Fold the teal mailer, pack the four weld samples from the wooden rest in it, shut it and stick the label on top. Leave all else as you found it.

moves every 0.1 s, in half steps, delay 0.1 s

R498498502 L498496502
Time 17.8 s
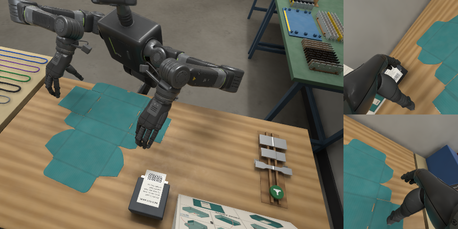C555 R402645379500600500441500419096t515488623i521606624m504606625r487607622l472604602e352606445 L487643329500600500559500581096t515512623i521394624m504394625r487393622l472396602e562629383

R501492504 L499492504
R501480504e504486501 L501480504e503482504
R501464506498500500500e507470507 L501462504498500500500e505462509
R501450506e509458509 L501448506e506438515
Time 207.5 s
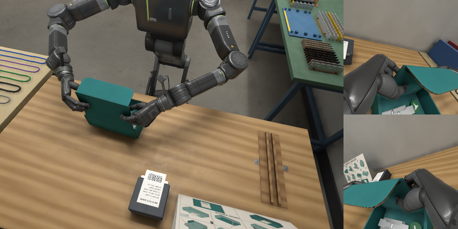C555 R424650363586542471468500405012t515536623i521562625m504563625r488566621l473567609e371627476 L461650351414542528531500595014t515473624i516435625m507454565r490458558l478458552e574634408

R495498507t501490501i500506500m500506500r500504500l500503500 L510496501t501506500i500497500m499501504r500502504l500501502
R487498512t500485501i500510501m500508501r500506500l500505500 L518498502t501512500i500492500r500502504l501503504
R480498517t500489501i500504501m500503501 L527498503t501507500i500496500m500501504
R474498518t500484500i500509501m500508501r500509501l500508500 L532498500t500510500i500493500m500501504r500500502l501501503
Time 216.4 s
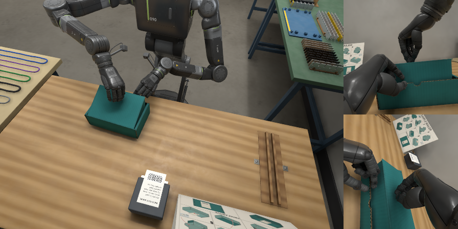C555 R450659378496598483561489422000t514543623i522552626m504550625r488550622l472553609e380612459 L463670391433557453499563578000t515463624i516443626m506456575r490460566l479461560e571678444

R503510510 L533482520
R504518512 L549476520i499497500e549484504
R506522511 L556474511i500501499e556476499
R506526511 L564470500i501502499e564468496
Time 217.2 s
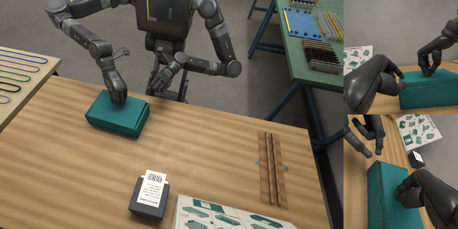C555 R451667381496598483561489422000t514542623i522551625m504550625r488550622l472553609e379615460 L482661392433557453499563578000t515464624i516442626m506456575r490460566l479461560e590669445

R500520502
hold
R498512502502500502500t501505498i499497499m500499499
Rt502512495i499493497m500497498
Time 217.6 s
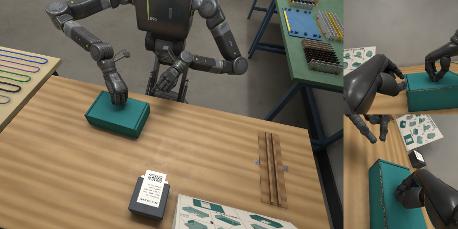C555 R451669381496598482561489422000t514542623i522551625m504550625r488550622l472553609e379616460 L486659390433557453499563578000t515464624i516443626m506456575r490460566l479461560e595666445

Rt503518493i498490496m500495497
Ri498489496
hold
hold
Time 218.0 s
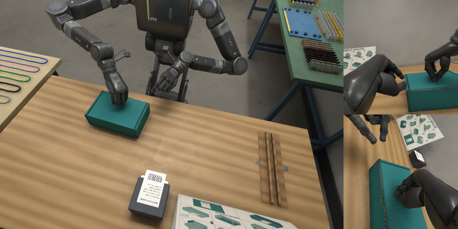C555 R451669381496598483561489422000t513544622i521550625m504549625r488550622l472553609e379616460 L487659390433557453499563578000t515464624i516443626m506456575r490460566l479461560e595666445

R496512501
hold
Rt503512495i500492496m500497498 L497500496
Rt502503499i501497499m500499500
Rt502499500i501499500m500500501 L499500496
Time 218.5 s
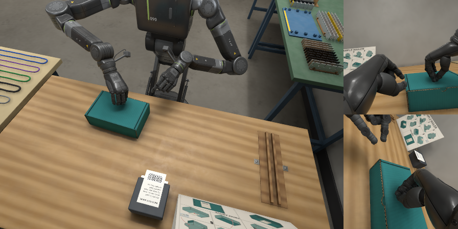C555 R451669382496598483562489422000t513544623i520550625m504549625r488550622l472553609e379616460 L486659390433557453499563578000t515464624i516443626m506456575r490460566l479461560e594666445

Rt501499500i501499500
hold
Rt501504498i500498499m500499499
R498500502t502512495i499494497m500497497 L500498482498498498500t499506501i499494500
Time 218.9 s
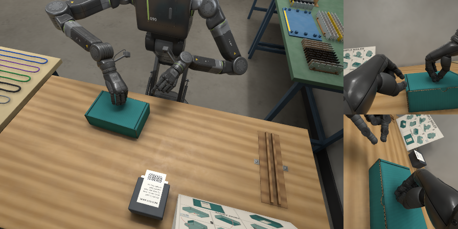C555 R451669381496598483561489422000t514542623i522550626m504550626r488550622l472553609e379616460 L486659390433557453499563578000t515464624i516443626m506456575r490460566l479461560e595666445

R498482502t503517493i499491496m501496497 L502498451493496493500t499510500i499490499
R486464498502496502500 L504496421490492489500t500509500e485486464
R465454493504490499500t503515494i498490496m501496498 L506496404488490485500e480482458
R436464486510482499500t503514495 L504496397486488486500e476484457
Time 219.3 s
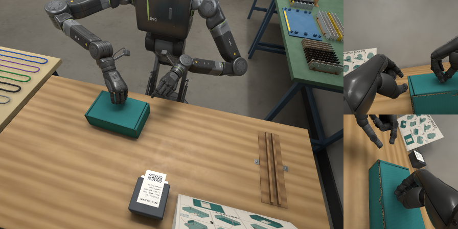C555 R450666381495599484562490422000t514546622i523550625m504550625r488550622l472553609e379615460 L487659381436558449500566575011t515471624i515435625m506456575r490460566l479461560e593665441

R413478483514474498500 L504496395486488486500t500501500
R403488481514472498500i498489495 L504498397486488486500
R400492479514470498500t502510495i499491496m500496498 L504498397486488486500
R409492482514470498500t501501499i499496498m500499499 L506498396486488484500e463488463
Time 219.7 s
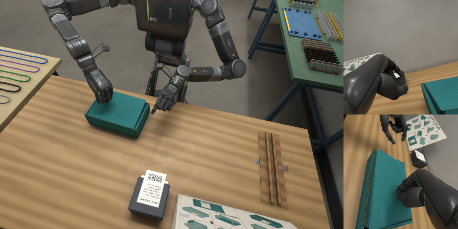C555 R434662378498600492573496432000t514546622i522551626m504550625r488550622l472553609e376612463 L488659358447559439501572569014t515473624i515433625m506456575r490460566l479461560e587662432

R421492484512474498500t501497500i499499500m500499500 L506496396486488484500e461484461
R446494491508482499500i499499500m500499500 L506496396486488486500e457486461
R473496497m500499500 L506496396486488486500e449488464
L506498396486488486500e443488465
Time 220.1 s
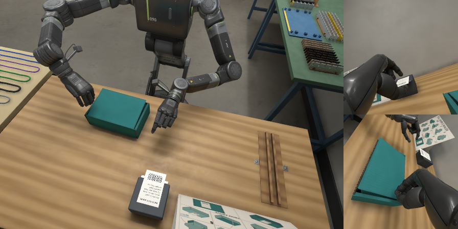C555 R418661375500600500584499446000t514543622i522551626m504550625r488550622l472553609e378614460 L490659336459558429504578562014t515473624i515433625m506456575r490460566l479461560e579659425

R500496502 L506496396484488486500e437486466
L506498396486488486500
L504498397486488486500
L508508426488490485500
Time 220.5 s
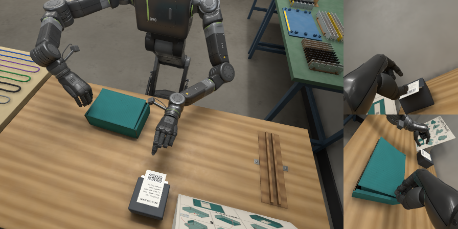C555 R417661375500600500585500447000t514543622i522551626m504550625r488550622l472553609e379614460 L491659314471554421508584554014t515474624i515433625m506456575r490460566l479461560e567656417

L516524482490492489500
L521538519493494493500
L514548532
L507540523498500500500
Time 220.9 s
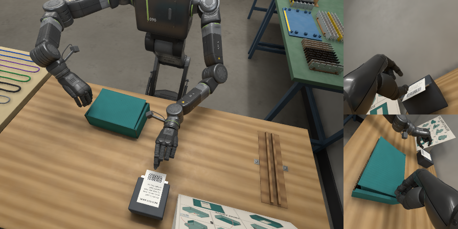C555 R417661374500600500585500447000t514543622i522551626m504550625r488550622l472553609e378614460 L494663306480551416511586549014t515474624i515433625m506456575r490460566l479461560e560657417

hold
hold
hold
hold
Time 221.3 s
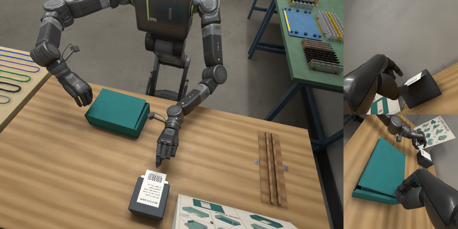C555 R417661375500600500585500447000t514543622i522551626m504550625r488550622l472553609e379614460 L495668308480550416511587549014t515474624i515433625m506456575r490460566l479461560e561660419

hold
L502498502
hold
R501498504
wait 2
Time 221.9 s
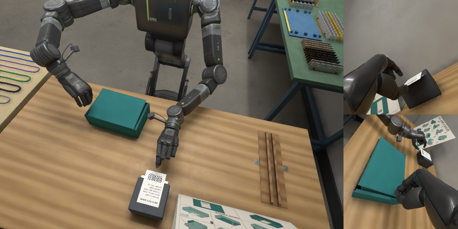C555 R417661375500600500585500447000t514543622i522551626m504550625r488550622l472553609e378614460 L495669308480550416511587549014t515474624i515433625m506456575r490460566l479461560e561660419

hold
L499514496
L499528490
L495528480500498500500
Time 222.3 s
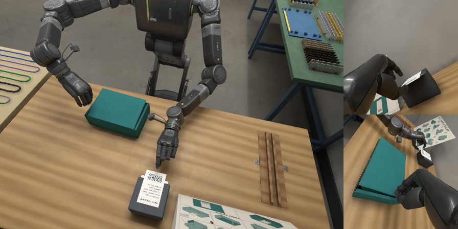C555 R417661375500600500585500447000t514543622i522551626m504550625r488550622l472553609e378614460 L495671308480550416511587549014t515474624i515433625m506456575r490460566l479461560e560660419

L494514473
R500496502 L492504469
L494500469
L495498480
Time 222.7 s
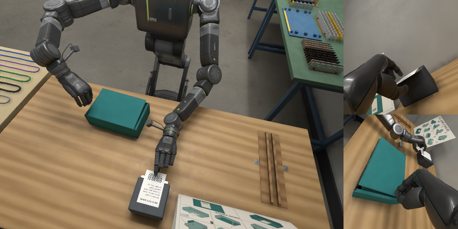C555 R417661375500600500585500447000t514543622i522551626m504550625r488550622l472553609e378614460 L493674302480550416511587549014t515474624i515433625m506456575r490460566l479461560e553658417

hold
hold
Lt500498500i500501500
R502498502 Lt500495500i500503500
hold
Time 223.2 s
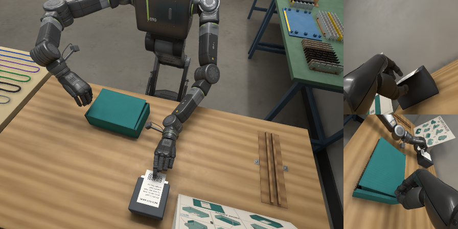C555 R417660375500600500585500447000t514543622i522551626m504550625r488550622l472553609e378614461 L493674300480550416511587549013t515473624i515433625m506456575r490460566l479461560e550656415

Lt500496500i500503500
Lt500496500i500503500
hold
Lt500496500i500503500
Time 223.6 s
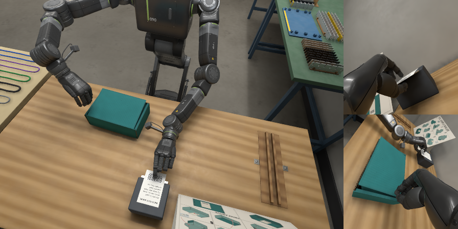C555 R417661375500600500585500447000t514543622i522551626m504550625r488550622l472553609e378614460 L493674300480550416511587549006t515467624i515437625m506456574r490460566l479461560e550656415

Lt500496500i500503500
Lt500496500
Lt500496500i501503500
Lt500496500i501503500
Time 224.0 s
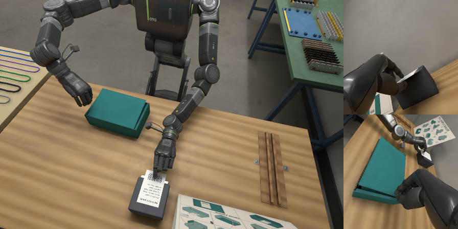C555 R417661375500600500585500447000t514543622i522551626m504550625r488550622l472553609e378614460 L493674300480550416511587549000t515463624i516440625m506456574r490460566l479461560e550656415

Lt499496500i500503500
Lt500496500i500503500
Lt500497500i500503500
Lt500499500i500501500
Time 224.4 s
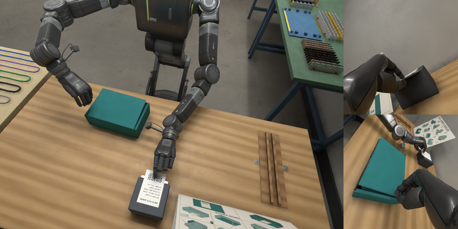C555 R417661375500600500585500447000t514543622i522551626m504550625r488550622l472553609e378614460 L493674300480550416511587549000t515459624i516443625m506456574r490460566l479461560e550656415

L502498502t501495498i501505498m500500499r500500499l500499499
Lt501491496i501509496m500500497r500500497l501500497
Lt501490496i502510496
Lm500500497r500500497l501499497
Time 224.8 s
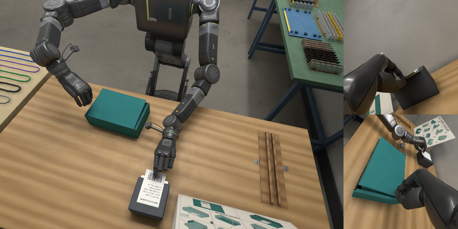C555 R417661375500600500585500447000t514543622i522551626m504550625r488550622l472553609e378614460 L493674300480550416511587549000t515456623i516443625m506456573r490460564l479461558e550656415

Li502510497m500500497r500500497l501500497
Lm500500497r500500497
Lm500500497r500500497l500500498
Lm500500497r500500497l500500498
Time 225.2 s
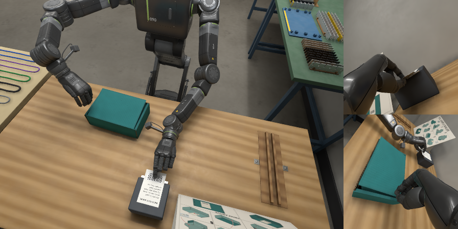C555 R417661375500600500585500447000t514543622i522551626m504550625r488550622l472553609e378614460 L493674300480550415511587549000t515456623i517444625m506456569r490460561l479461555e550656415

hold
L503494504i501510496m500500497r500499497l500499498
L503484506
L503470510m500500497
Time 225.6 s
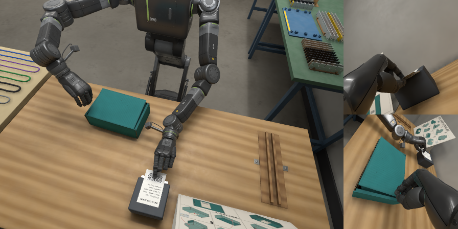C555 R417661375500600500585500447000t514543622i522551626m504550625r488550622l472553609e378614460 L493674300480550416511587549000t515456623i516444625m506456566r491460558l479460553e550656415

L504454514
L494438513498500500500m500499498r499499499l500499499e518494496
L477426509496502503500e501484490
L455422512493502505500e485484490
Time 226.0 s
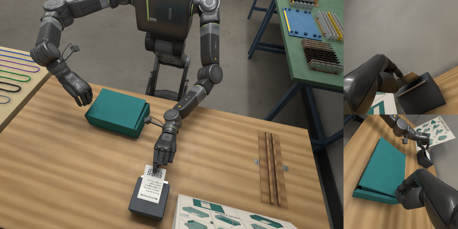C555 R417660375500600500585500447000t514543622i522551626m504550625r488550622l472553609e378614461 L492664302480549415511587548000t515456623i516445624m506455563r490459557l478459551e554656416

Rt501500500 L439424524491502507500r500498499
L434440549493502505500
L439460575493502505500
L448482594493500505500
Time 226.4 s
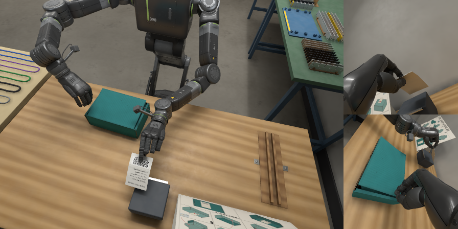C555 R417661375500600500585500447000t514543622i522551626m504550625r488550622l472553609e378614460 L480651308477544413508590544000t515456623i516445624m506455563r490457556l478459551e550655415

L453494601495500505500e500538530
L455496601495502505500e498534529
L455498601494502503500e494534531
L455500601494500503500e486536534
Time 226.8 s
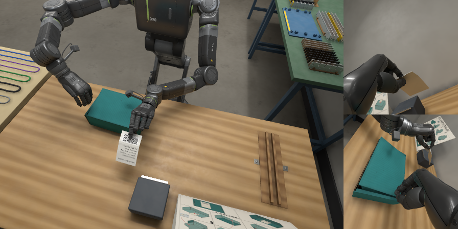C555 R417660375500600500585500447000t514543622i522551626m504550625r488550622l472553609e378614460 L469649328475540412506591540000t515456623i516445624m506455563r490457556l478459551e550663421

L453500601496500503500e480534535
L455500601495502505500e476532535
L453500603495502505500e475530538
L457500601494500503500e470528536
